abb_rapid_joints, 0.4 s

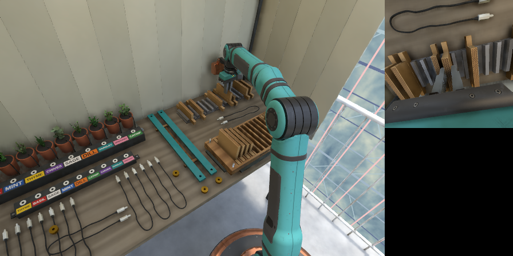R joints 12 22 80 0 78 -25, 854 -169 86, 0 0 -100, -23 97 0, 13. Base. Camera -26 397 805, 66 -27 -70, -36 -93 3
MoveAbsJ [12.0,21.8,79.6,-0.2,78.5,-25.2], vmax, fine, tool0;
g_MoveTo 13.4;
Set_base [0.0,0.0,0.0];

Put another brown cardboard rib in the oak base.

MoveAbsJ [13.6,17.6,80.3,-0.2,82.1,-26.9], vmax, fine, tool0;
g_MoveTo 10.5;
Set_base [0.0,0.2,0.0];
